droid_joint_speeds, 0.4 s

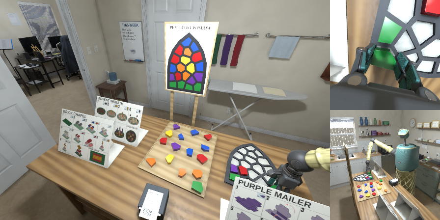R joints 154 58 -18 120 -81 -36 -37, 487 -562 913, 0 1 -100, 90 -43 -1, 61. Torso joints 759. Base. Head 0 33. Camera 139 -3 1627, 83 0 -55, 0 -100 0

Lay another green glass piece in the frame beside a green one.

[-0.02, 0.00, 0.01, 0.00, -0.02, 0.01, 0.02, 0.56, 0.000, 0.000, 0.000, 0.000, 0.00, 0.00]
